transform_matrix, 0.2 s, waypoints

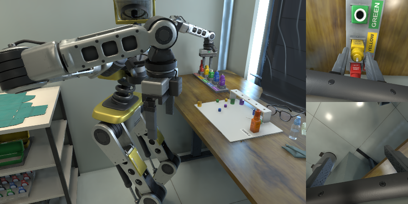R 282 -370 287, 0 0 -100, 0 100 0, 110. L 203 728 94, 0 0 -100, -89 -45 0, 34. Base. Camera 451 -810 569, -36 82 -44, 92 38 -3
right matrix: -1.000 0.000 0.000 0.282 0.000 1.000 0.000 -0.370 0.000 0.000 -1.000 0.287; gripper: 0.110
left matrix: 0.450 -0.893 -0.003 0.203 -0.893 -0.450 -0.003 0.728 0.001 0.004 -1.000 0.094; gripper: 0.034
base: 0.000 0.000 0.000

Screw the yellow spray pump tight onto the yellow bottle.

left matrix: 0.445 -0.896 -0.003 0.203 -0.896 -0.445 -0.003 0.728 0.001 0.003 -1.000 0.094; gripper: 0.020
